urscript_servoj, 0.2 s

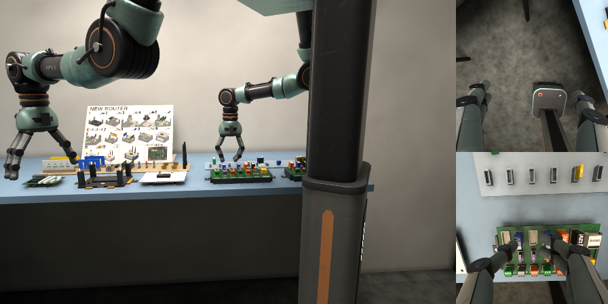R joints -15 19 97 18 -81 148, 333 -340 75, 1 -1 -100, -83 -56 0, 33, tips 0 -32 149, 12 18 147, -12 18 147. L joints 24 0 69 0 -93 90, 547 238 155, 0 0 -100, 0 -100 0, 126, tips 0 75 145, 12 -74 147, -12 -74 147. Torso joints 937. Base. Camera -186 606 334, 48 -85 -21, -87 -49 -1
servoj([-0.2625, 0.3278, 1.6902, 0.3137, -1.4113, 2.5916]) # right
rq_move(188) # right
set_thumb([0.000, -0.032, 0.149]) # right
set_index([0.012, 0.018, 0.147]) # right
set_middle([-0.012, 0.018, 0.147]) # right
servoj([0.4171, 0.0003, 1.2045, -0.0009, -1.6217, 1.5707]) # left
rq_move(0) # left
set_thumb([0.000, 0.075, 0.145]) # left
set_index([0.012, -0.074, 0.147]) # left
set_middle([-0.012, -0.074, 0.147]) # left
set_torso([0.937])
set_base([0.000, 0.000, 0.0000])

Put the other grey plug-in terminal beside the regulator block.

servoj([-0.3451, 0.4625, 1.7127, 0.4402, -1.3437, 2.4345]) # right
rq_move(209) # right
set_thumb([0.000, -0.020, 0.146]) # right
servoj([0.4118, -0.0012, 1.2114, -0.0028, -1.6225, 1.5712]) # left
set_base([0.000, 0.000, -0.0004])
